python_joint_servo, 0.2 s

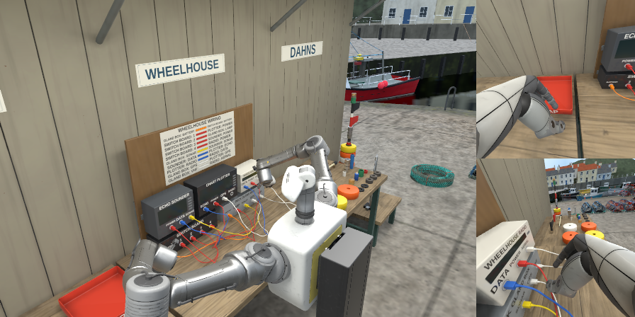R joints 101 79 -121 92 -127 66 -16, 671 -569 221, 64 -12 -76, -19 -98 0, 16, tips 15 28 134, 16 74 136, 7 47 80, -11 43 71. L joints 109 106 -117 130 -117 40 -89, 497 343 253, 17 -39 -91, -91 -41 0, 16, tips 15 -28 134, 16 -74 135, 7 -47 80, -11 -44 71. Torso joints 783. Base. Camera -441 903 1168, 61 -69 -38, -76 -65 -3
right.servo_j([1.759, 1.378, -2.107, 1.605, -2.214, 1.157, -0.286])
right.gripper.move(0.016)
right.move_thumb(0.015, 0.028, 0.134)
right.move_index(0.016, 0.074, 0.136)
right.move_middle(0.007, 0.047, 0.080)
right.move_ring(-0.011, 0.043, 0.071)
left.servo_j([1.908, 1.857, -2.037, 2.264, -2.033, 0.702, -1.546])
left.gripper.move(0.016)
left.move_thumb(0.015, -0.028, 0.134)
left.move_index(0.016, -0.074, 0.135)
left.move_middle(0.007, -0.047, 0.080)
left.move_ring(-0.011, -0.044, 0.071)
torso.move(0.783)
base.move(0.000, 0.000, 0.000)

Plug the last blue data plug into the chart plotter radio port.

right.servo_j([1.737, 1.360, -2.135, 1.640, -2.139, 1.347, -0.082])
right.gripper.move(0.017)
right.move_thumb(0.015, 0.027, 0.134)
left.servo_j([1.906, 1.853, -2.038, 2.262, -2.038, 0.701, -1.540])
left.move_middle(0.007, -0.048, 0.080)
left.move_ring(-0.011, -0.044, 0.070)
torso.move(0.784)
